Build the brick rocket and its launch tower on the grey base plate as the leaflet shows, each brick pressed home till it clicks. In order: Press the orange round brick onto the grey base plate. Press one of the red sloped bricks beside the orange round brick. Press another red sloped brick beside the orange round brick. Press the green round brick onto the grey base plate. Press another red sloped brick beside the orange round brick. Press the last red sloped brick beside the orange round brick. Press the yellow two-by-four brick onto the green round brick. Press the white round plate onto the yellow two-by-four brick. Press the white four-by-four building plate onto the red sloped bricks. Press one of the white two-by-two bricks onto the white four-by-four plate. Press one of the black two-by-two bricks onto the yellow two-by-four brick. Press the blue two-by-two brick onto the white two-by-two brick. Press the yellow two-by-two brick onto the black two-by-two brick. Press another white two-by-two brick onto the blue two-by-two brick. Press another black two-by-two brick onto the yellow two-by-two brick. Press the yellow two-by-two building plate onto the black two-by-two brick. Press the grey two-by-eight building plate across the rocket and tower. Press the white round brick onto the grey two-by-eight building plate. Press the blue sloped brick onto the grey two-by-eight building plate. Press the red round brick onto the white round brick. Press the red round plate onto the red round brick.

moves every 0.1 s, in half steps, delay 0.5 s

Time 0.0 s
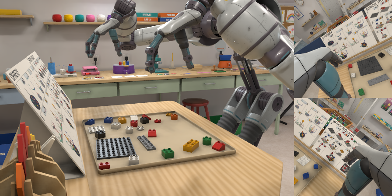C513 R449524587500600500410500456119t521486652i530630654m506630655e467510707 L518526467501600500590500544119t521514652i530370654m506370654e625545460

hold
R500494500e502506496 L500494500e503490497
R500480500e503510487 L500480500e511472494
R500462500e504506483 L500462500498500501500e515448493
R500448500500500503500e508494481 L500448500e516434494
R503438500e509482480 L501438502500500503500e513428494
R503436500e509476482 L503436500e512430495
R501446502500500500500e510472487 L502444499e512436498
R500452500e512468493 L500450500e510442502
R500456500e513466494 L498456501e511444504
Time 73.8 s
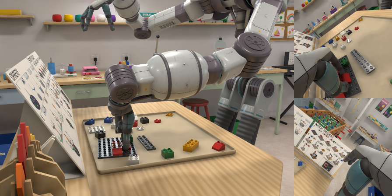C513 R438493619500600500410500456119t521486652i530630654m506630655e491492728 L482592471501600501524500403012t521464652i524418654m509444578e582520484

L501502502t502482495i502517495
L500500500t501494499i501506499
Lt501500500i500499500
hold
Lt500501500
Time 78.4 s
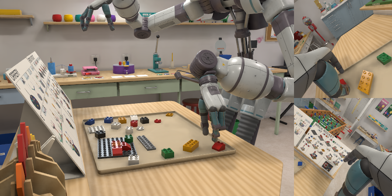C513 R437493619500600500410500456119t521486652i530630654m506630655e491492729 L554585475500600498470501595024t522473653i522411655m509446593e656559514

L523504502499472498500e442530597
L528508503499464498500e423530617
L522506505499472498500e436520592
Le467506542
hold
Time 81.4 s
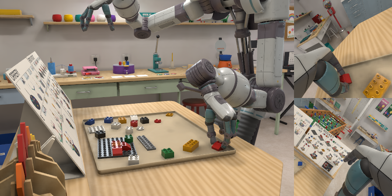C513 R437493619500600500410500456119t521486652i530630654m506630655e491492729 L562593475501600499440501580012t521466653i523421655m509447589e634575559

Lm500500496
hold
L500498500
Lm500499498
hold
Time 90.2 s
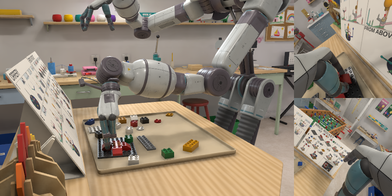C513 R437493619500600500410500456119t521486652i530630654m506630655e491492729 L468591469500600499478501597013t521466653i523421655m509444579e567551540

L500504500
hold
L500504500
L500506500
L500512500
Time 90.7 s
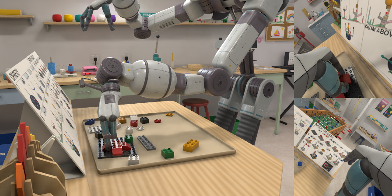C513 R437493619500600500410500456119t521486652i530630654m506630655e491492729 L468592468500600499477501597013t521466653i523421655m509444579e567551540

L500518500
L500522500
L500526500
L500524500
hold
hold
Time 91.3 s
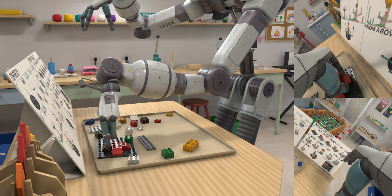C513 R437493619500600500410500456119t521486652i530630654m506630655e491491729 L468592468499600499477501597013t521466653i523421655m509444579e567551541

hold
hold
L502510499
L503502500500500500500t502482495i503519494
L503500500t500494499i501507499e506504495
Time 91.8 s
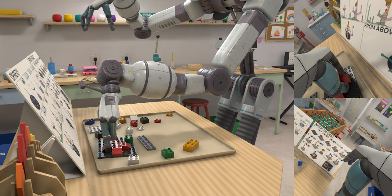C513 R438494620500600500410500456119t521486652i530630654m506630655e491492729 L468593469499600498477501597013t521466653i523421655m509444579e567551541

Lt499500500i500499500
Lt500501500
hold
L500502500i500500499
Lt500502500i500498500
Lt500504500i499496500
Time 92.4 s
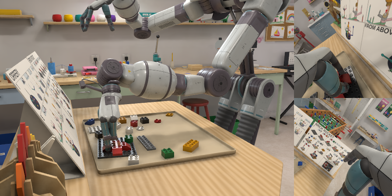C513 R437494619500600500410500456119t521486652i530630654m506630655e491492729 L468593469499600498477501597015t521467653i523420655m509444579e568552540

hold
Lt500501500m500501505
L500500500i500498500m500500507
L500488500t501501500i500497500m500500507
L503474500m500500503
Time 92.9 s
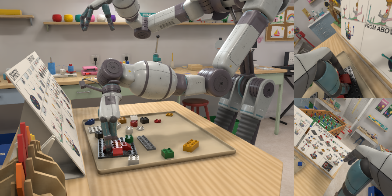C513 R437493619500600500410500456119t521486652i530630654m506630655e491492729 L468593469499600498477501597019t521470653i523416655m509444579e568551540

L508458501500508500500m500500503
L517452502500518500500m500500503
L538466502500536500500e566532477
L557484503502554499500m500500503e613542439
L569502503502566499500e642540417
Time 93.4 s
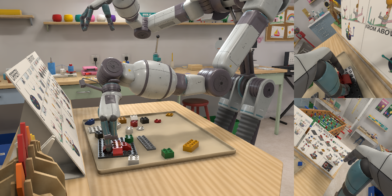C513 R437493619500600500410500456119t521486652i530630654m506630655e491492729 L468590469499600498477501597023t521472653i522412655m509445587e567551540

L571504504503570500500m500500502e642532424
L569504505503570500500m500500502e634522442
L569506508503568500500e630514447
L569506508503568500500e628502444
L570506507503568500500e627490440
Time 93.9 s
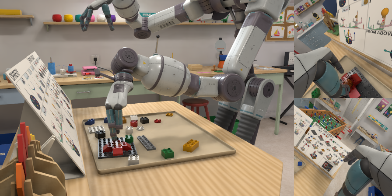C513 R437494619500600500410500456119t521486652i530630654m506630655e491492729 L478583470499600498512502599024t521473653i522411655m509445591e587559530

L572504506503568500500
L575506506503568500500
L575506506503568500500
L575504506503568500500
L573504504503568500500
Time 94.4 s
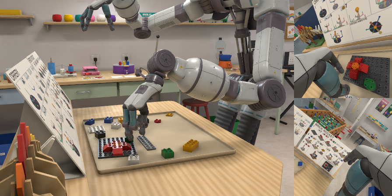C513 R437493619500600500410500456119t521486652i530630654m506630655e491491729 L495583472500600499566501575024t521473653i522411655m509445593e620561515

L575504503503570500500
L575506503503570500500
L575506503504568499500e566432445
L574510502504564499500e551440455
L568510501502562499500e539448465
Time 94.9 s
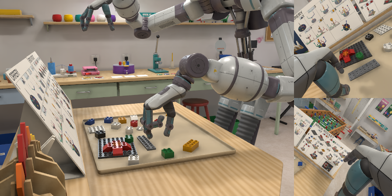C513 R437493619500600500410500456119t521486652i530630654m506630655e491491729 L513584475500600499597500525024t521473653i522411655m509445593e648550499

L557508500502554499500e526458471
L544506500503544500500
L527508498504526499500
L510502497502510499500
hold
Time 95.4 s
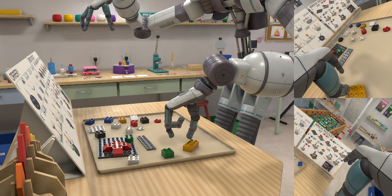C513 R437494619500600500410500456119t521486652i530630654m506630655e491492729 L532585476500600499595500467024t521473653i522411655m509445593e664534486

hold
hold
L498510501
L498520501
L498526501
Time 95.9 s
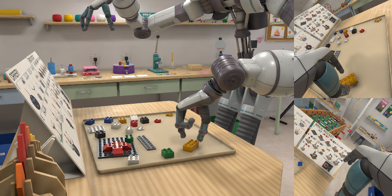C513 R437493619500600500410500456119t521486652i530630654m506630655e491491729 L538586476500600500586500449024t521473653i522411655m509445593e666530483

L500522500
L500518500
L500516500
L500510500
hold
hold
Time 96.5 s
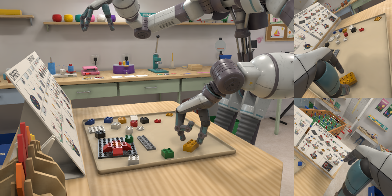C513 R437493619500600500410500456119t521486652i530630654m506630655e491492729 L537590476500600500586500449024t521473653i522411655m509445593e666532484

Lt500497500i500505500
Lt500495500i501506500
Li501507500
Lt500496500i501506500
Lt499496500i500506500
Lt500496499i500505498
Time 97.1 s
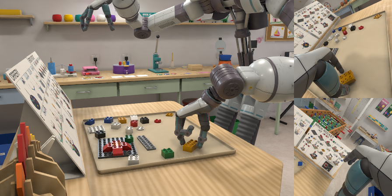C513 R437493619500600500410500456119t521486652i530630654m506630655e491492729 L537592476500600500586500449024t521472653i522412655m509445593e665532485

Lt501487497i502514496m500500497
Lt503478494i504522493m500501496
Lt503476493i504523492m500500496
Lt503475493i504524492m500500496
Lm500500496
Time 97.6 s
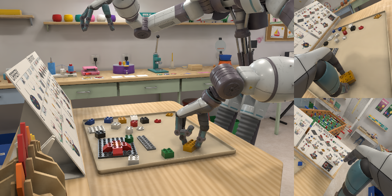C513 R437493619500600500410500456119t521486652i530630654m506630655e491492729 L537592476500600500586500449015t521468653i523420655m509445593e665532485

Lm500500496
Lm500500496
hold
Lm500500496
hold
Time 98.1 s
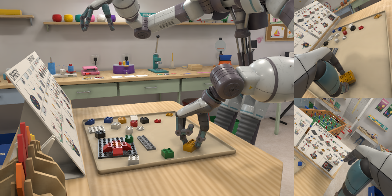C513 R437493619500600500410500456119t521486652i530630654m506630655e491492729 L537592476500600500586500449013t521467653i525421655m509445586e665532485

L500498500
Lm500499498
hold
hold
L500488500
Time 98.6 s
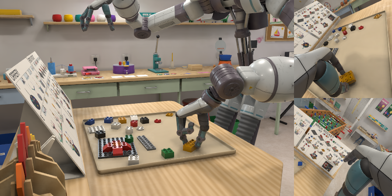C513 R437493619500600500410500456119t521486652i530630654m506630655e491492729 L537592476500600500586500449013t521467653i525421655m509445580e665532485

L496474501
L481466505500506500500
L462468510500514500500
L439476517500520500500t504475493
L421480521500524500500
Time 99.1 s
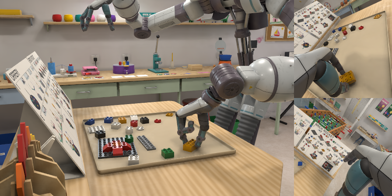C513 R437493619500600500410500456119t521486652i530630654m506630655e491492729 L537591476500600500586500449014t521467653i525421655m509444578e665532485

L404484527502530499500
L393482531500536500500
L385482533500538500500
L382484532500538500500
L385486533500538500500
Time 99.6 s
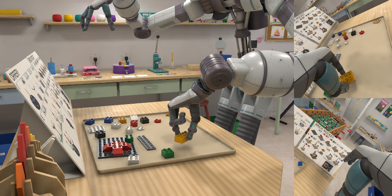C513 R437493619500600500410500456119t521486652i530630654m506630655e491492729 L526585479500600500579500439014t522467653i525421655m509444578e653533482

L390488530500536500500
L401492527498532501500
L411496524498530501500
L424500521497526500500
L433502519499522498500
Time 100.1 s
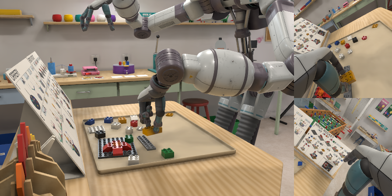C513 R437493619500600500410500456119t521486652i530630654m506630655e491491729 L498581487500600501555501417014t522466653i525421655m509444578e616535483

L445508514500518500500
L458514511498514501500
L475518508498508501500
L488516505
L497512500t505475492
